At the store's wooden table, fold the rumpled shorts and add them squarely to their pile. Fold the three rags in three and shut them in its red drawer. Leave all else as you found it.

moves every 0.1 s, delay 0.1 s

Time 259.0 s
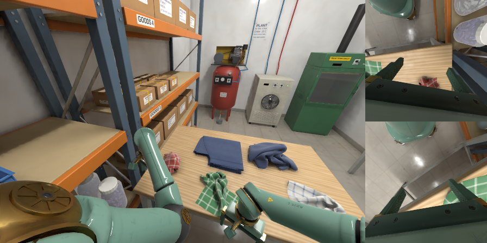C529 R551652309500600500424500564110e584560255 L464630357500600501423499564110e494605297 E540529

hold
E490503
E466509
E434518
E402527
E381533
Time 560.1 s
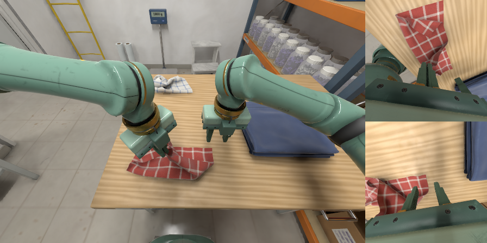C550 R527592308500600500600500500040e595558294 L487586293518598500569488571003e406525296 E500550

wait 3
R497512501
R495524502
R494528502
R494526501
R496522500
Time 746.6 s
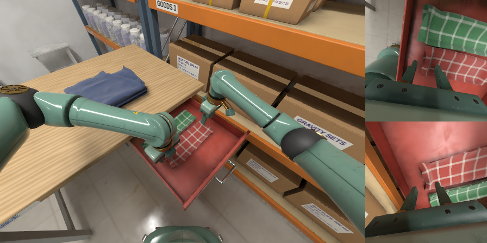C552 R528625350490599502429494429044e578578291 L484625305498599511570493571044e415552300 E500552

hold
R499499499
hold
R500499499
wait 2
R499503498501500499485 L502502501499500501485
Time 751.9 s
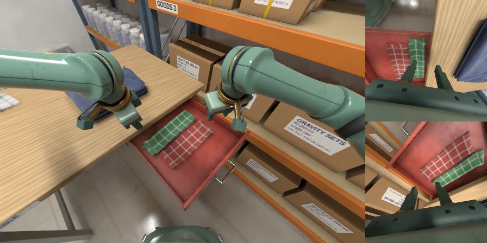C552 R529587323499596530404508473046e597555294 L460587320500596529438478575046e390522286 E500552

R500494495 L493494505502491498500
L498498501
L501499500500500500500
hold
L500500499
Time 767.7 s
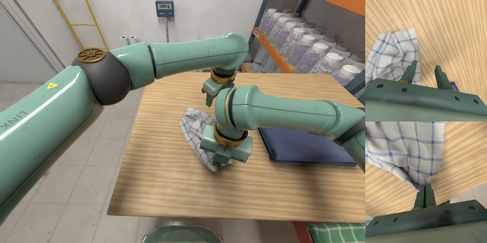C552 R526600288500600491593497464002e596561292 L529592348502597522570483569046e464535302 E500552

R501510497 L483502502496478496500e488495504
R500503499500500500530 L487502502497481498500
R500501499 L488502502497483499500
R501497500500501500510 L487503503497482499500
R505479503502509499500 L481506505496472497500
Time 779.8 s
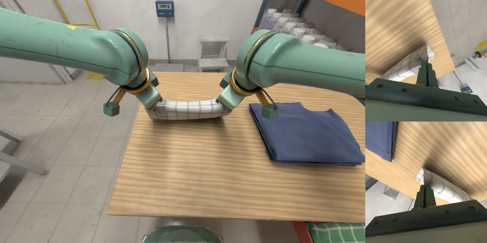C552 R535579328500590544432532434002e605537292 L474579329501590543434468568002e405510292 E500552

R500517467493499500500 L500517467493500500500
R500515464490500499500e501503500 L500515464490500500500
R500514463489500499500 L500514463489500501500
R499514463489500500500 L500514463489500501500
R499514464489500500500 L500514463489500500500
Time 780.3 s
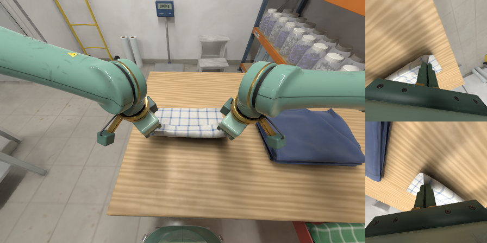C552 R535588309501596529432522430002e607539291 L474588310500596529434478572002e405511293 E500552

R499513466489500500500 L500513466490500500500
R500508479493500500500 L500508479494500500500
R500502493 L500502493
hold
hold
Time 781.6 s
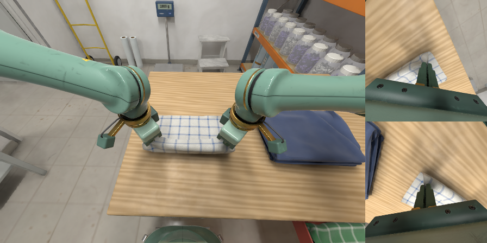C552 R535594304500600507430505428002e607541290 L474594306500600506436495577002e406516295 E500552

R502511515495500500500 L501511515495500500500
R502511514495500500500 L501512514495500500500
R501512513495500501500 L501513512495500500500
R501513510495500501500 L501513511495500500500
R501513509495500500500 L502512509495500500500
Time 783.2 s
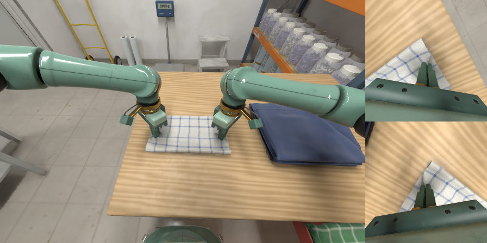C552 R536608315500599486431490429004e602551292 L475608317499599487436510576002e412529300 E500552

R501499500502500500500 L499500500502500500500
R502500501502500500500 L498500501503500500500
R505500504503500500500 L495500504503500500500
R508500507503500500504 L491500508503500500504
R510501509503500500500 L490500510503500500500
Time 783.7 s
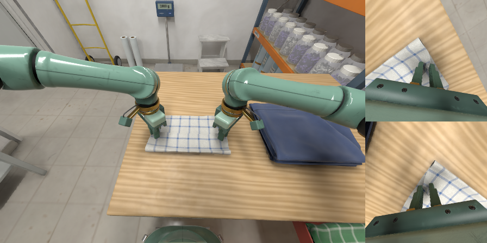C552 R538608316500600490431493428016e603552291 L474608318499600491436507577016e410529300 E500552

R511499511504500500516 L491498512504500500518
R509486517505500500500 L493486518505500500500
R507475524506501500505 L497475524506499499506
R502479529504502500500 L502480528504498499500
R497490531502503500506 L506490531501497500505
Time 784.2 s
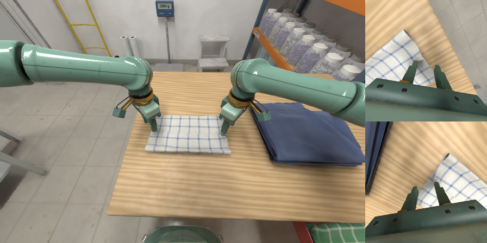C552 R543603325500600499430499428041e606549290 L470603328500600499436501576042e407527298 E500552

R495495533501503500500 L508495532500497501500
R495495530500503500500 L508496530501497500500
R497496518 L505497517
L502498505
hold
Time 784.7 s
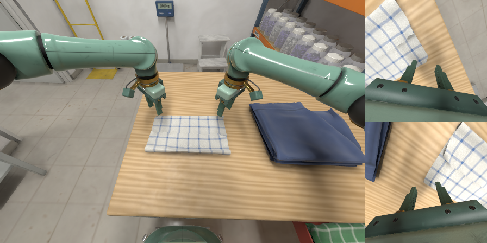C552 R541599340500600499427499432047e598547295 L473599343500600500432500573047e416527301 E500552

L500499499500500500500
L500500499
hold
hold
R499502499 L506506492
R499505500 L512512484
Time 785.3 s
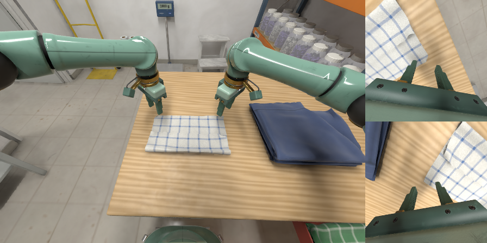C552 R541599341500600500427500432047e598547295 L474599343500600500432500573047e417528302 E500552

R499507500 L515514481
R499507499 L514514483e507501502
R499510499 L507515490
R500513499 L500515499
R500512499 L493510507
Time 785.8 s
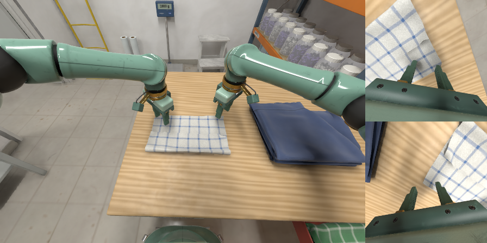C552 R540604341500600500427500432047e597550295 L480607335500600500432500573047e419529303 E500552

R500508500 L488503512
R500507499 L487500513
R499507499 L488500512
R500508500 L493502507
R500507500500500500491 L498504502500500500492
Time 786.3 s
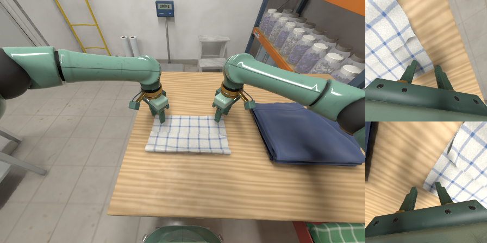C552 R540610341500600500427500432047e597553295 L474610342500600500432501573047e417533302 E500552

R499504498 L501502499
R498501498501500500485 L501501497501500501484
R498500498 L502501497
R498500497500500500492 L502501497500500500492
R497500497 L502501497
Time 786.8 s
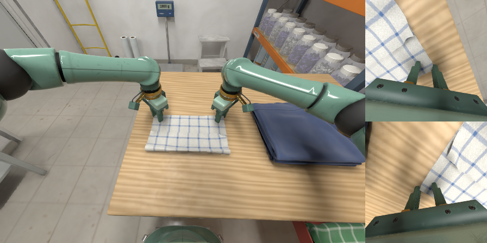C552 R540611340499600500427500432022e596554295 L474611341500600500432500573023e417533302 E500552

R497500498500500500492 L502501497500500500492
R498500498 L503501497
R498500498500500500494 L502501497500500500494
R498500498 L502501497
R498500498500500500495 L501501498500500500495
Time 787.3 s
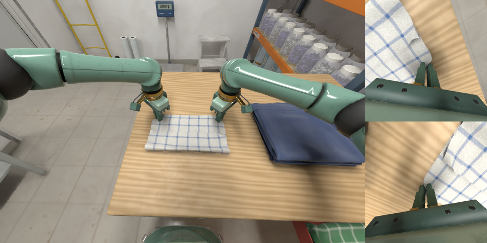C552 R538611339499600500427500432007e596554295 L475611340500600500432500573008e418533302 E500552

R499500498 L501501497
R499500498
L500501498
L500501499
hold
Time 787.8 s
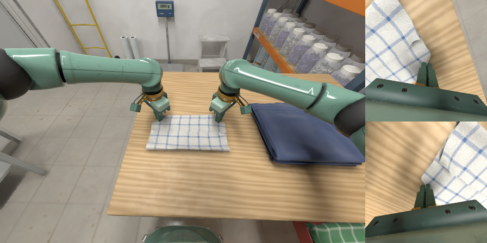C552 R538611338499600500427500432002e596554295 L476611339501600500432500573003e418533302 E500552

hold
R500493497500494499500 L500494498500506501500
R499486495500487499500 L500487496500512501500
R499482494500485500500e502496500 L499482495500514500500
R499482493500485500500 L499482495500515500500
R499485492500484500500 L499485493500516500500
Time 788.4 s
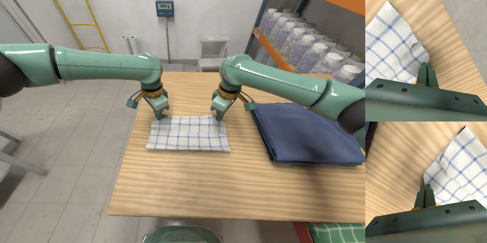C552 R537606336500600500438500421002e597552295 L476606338500600500443500582003e416531302 E500552

R499487491500484500500 L499488490500516500500
R499489489499484500500 L499489489500516500500
R499489489499483500500 L499488489500517500500
R499488489500483499500 L499488489499517500500
R499489489500484499500 L499489489499516501500
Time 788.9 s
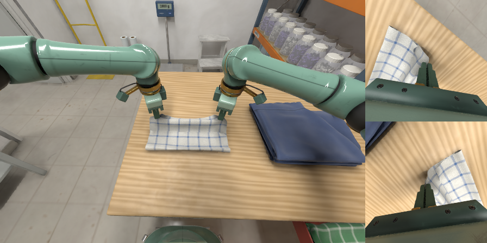C552 R537599331499600500465500406002e599550294 L476599333501600501471500596003e412528300 E500552

R500493488500484500500 L499493488500516501500
R500496487500483500500 L499496487500517500500
R500498486500483500500 L499498486500517500500
R500498486500483499500 L498499486500517500500
R500499487500483499500 L498499487500516500500
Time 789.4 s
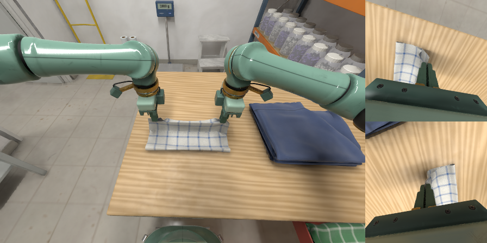C552 R536596325499600500497500400002e601549293 L475596327500600500503500600003e409528299 E500552

R500499487500484500500 L498499487500516501500
R500502487500484500500 L499502487500516501500
R500505488500485500500 L500505488500515500500
R499507489499485500500e500512497 L500507489499515500500
R499507489499485499500 L500507489500515500500
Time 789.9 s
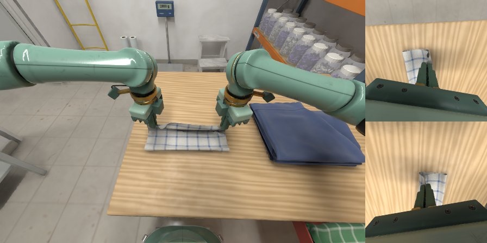C552 R536597318500600500530500405002e603553291 L475597319500600500536500593003e406531298 E500552

R500507488500485500500 L500507489500515500500
R500507488500485500500 L499507488500515500500
R500509490500485500500 L500509490500515500500
R499512492500485500500 L500511492500515500500
R499513493500485500500 L500512493500515500500
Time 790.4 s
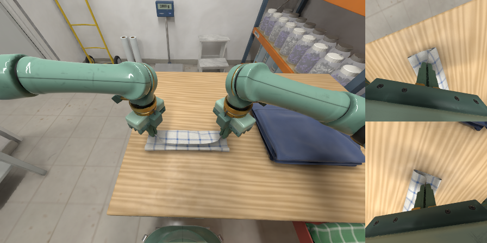C552 R536601312500600500554500416002e604557290 L474601314500600500559500581003e405535298 E500552

R500511493500487500500 L500512493500513500500
R500506496501492500500 L499507496500508500500
hold
hold
hold
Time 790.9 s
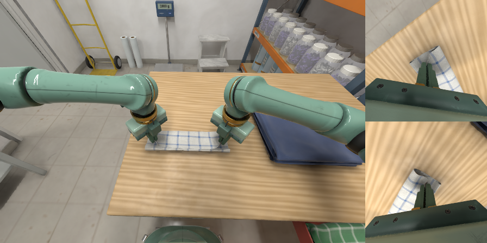C552 R536606310500600500568500427002e604562288 L474606312500600500573500569003e404539297 E500552

R500503499 L501502498
R500505498500500500514 L500505498500500500514
R500503497500500500507 L500504498500500500507
R501501498
hold
L500499499500500500497
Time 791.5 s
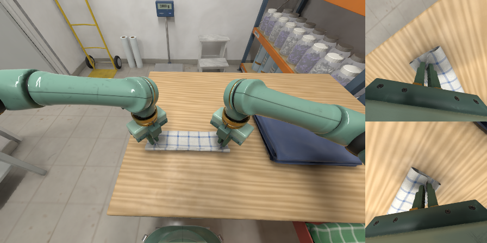C552 R536607309500600500568500427008e604563287 L474607311500600500573500569009e405540297 E500552

hold
L499500499500500500506
hold
hold
L500499500
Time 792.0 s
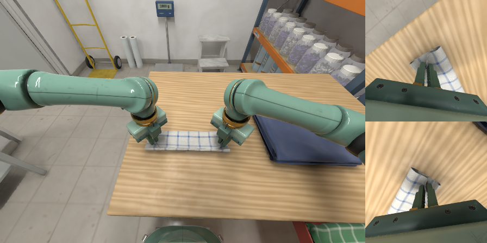C552 R536607309500600500568500427008e604563287 L474607311500600500573500569008e404540297 E500552

R500499499500500500508 L500499500500500500508
hold
hold
hold
R501500499 L499500498
R505501495 L495500494
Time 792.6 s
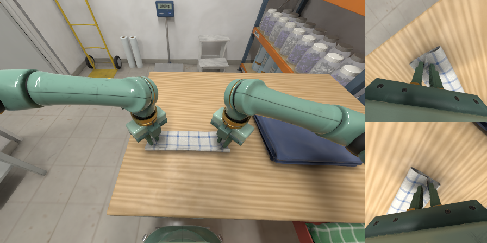C552 R536607309500600500568500427016e604563287 L474607311500600500573500569016e404540297 E500552

R509501490500500500503 L491501491500500500503
R510501488 L489502490
R510502489 L489503490
R506504493500500500497 L493503493500500500497
R503501497500500500511 L496501497500500500511
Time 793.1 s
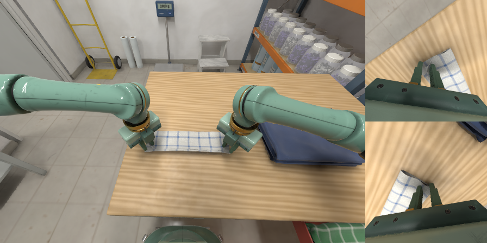C552 R541608304500600500568500427019e609563283 L469608306500600500573500569018e400540294 E500552

R503484502e501492503 L497485502
R504469505 L497469505
R503476503 L498475503
R501491500
L500499500
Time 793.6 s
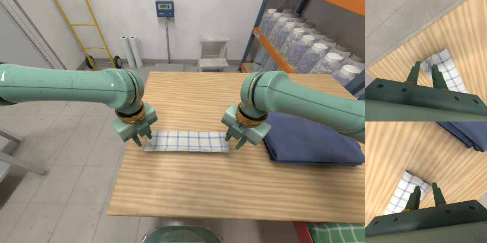C552 R542600305500600500568500427030e610558284 L468600307500600500573500569030e398535293 E500552

hold
hold
hold
R499496502500521501504 L501497502501508499504
R498493504501543502508 L502494504502515499508
R498491505501551503500 L502493505503517499500
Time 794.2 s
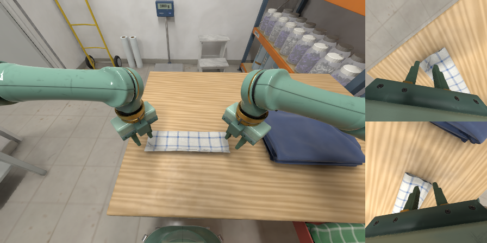C552 R542599306499600501550501414038e610556284 L468599308501600501578499563038e397535293 E500552

R498490504501551503504e502486501 L502493505503517499504
R498490505501550503500e501487502 L501494505503517499500
R497492505501550503503e501486503 L502494505503517499503
R497497505500551503500e500489502 L503498504502517499500
R497502505499551504500 L503500504502517499500
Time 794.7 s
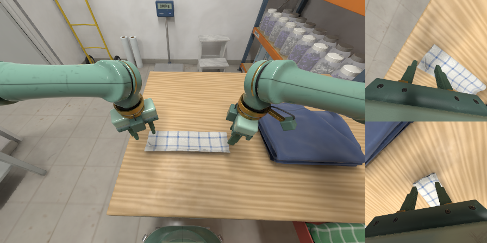C552 R540595309496600506448503415045e611547286 L470596311504600505595495530045e397537293 E500552

R497504505499551505500 L503502504502516500500
R497504505499551505505 L503503505503516500505
R497504505499552505500 L503502505503516500500
R497504505499548505500 L502502504502515500500
R498502503499529503500 L501501502501509500500
